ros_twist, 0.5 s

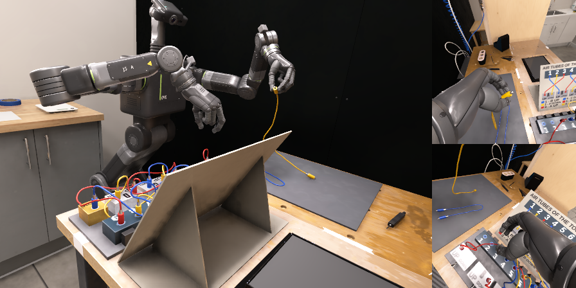R 436 -266 1088, -5 26 -97, 98 18 0, 31, tips 15 24 124, 24 70 125, 6 70 125, -10 41 66, -21 39 60. L 569 -40 1208, -1 -53 -85, -100 3 0, 9, tips 15 -34 124, 24 -58 125, 7 -58 125, -10 -43 56, -22 -42 51. Base. Camera 818 -949 1292, -43 84 -32, 87 48 8

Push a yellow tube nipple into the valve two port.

right_twist: {linear: {x: 0.121, y: 0.155, z: -0.035}, angular: {x: -0.25, y: -0.15, z: 0.41}}
right_gripper: {position: 0.034}
right_thumb: {thumb_x: 0.000, thumb_y: 0.000, thumb_z: 0.000}
right_index: {index_x: 0.000, index_y: 0.000, index_z: 0.000}
right_middle: {middle_x: 0.000, middle_y: 0.000, middle_z: 0.000}
right_ring: {ring_x: 0.000, ring_y: 0.000, ring_z: 0.000}
right_little: {little_x: 0.000, little_y: 0.000, little_z: 0.000}
left_twist: {linear: {x: -0.086, y: 0.104, z: 0.045}, angular: {x: 0.00, y: 0.00, z: 0.00}}
left_gripper: {position: 0.000}
left_thumb: {thumb_x: 0.000, thumb_y: 0.000, thumb_z: 0.000}
left_index: {index_x: 0.000, index_y: 0.000, index_z: 0.000}
left_middle: {middle_x: 0.000, middle_y: 0.000, middle_z: 0.000}
left_ring: {ring_x: 0.000, ring_y: 0.000, ring_z: 0.000}
left_little: {little_x: 0.000, little_y: 0.000, little_z: 0.000}
cmd_vel: {linear: {x: 0.000, y: 0.000}, angular: {z: 0.000}}
